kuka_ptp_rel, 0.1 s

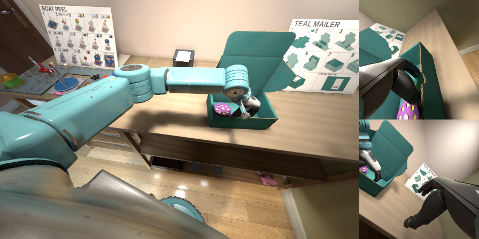R joints 70 94 -43 133 70 -48 37, 501 -330 999, 33 8 -94, 91 23 34, 81, tips 15 -1 124, 21 94 125, 4 95 125. L joints 89 9 -82 84 56 -61 31, 566 -85 826, 0 0 -100, -69 72 0, 69, tips 15 -4 125, 22 -89 126, 4 -88 126. Torso joints 188. Base. Camera 188 29 1230, 53 24 -81, 40 -92 0

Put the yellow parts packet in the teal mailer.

R: GRIP(80.2)
L: PTP_REL {A1 2.02, A2 -0.11, A3 0.26, A4 2.20, A5 -1.44, A6 -2.39, A7 1.43}
L: GRIP(69.2)
